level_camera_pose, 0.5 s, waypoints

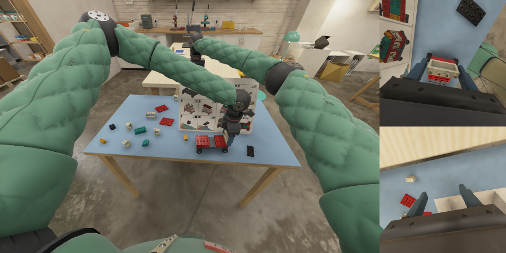R 37 357 843, 0 100 0, 100 0 -4, 78. L 183 471 416, 0 100 0, 2 0 -100, 73. Base. Head 6 43. Camera 540, 0 69 72, 100 0 0
R509589461500600500600500496078 L546618354500600500502500400073 B500500500 E500500

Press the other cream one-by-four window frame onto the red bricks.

R497587452 L545608354500600500502500400033
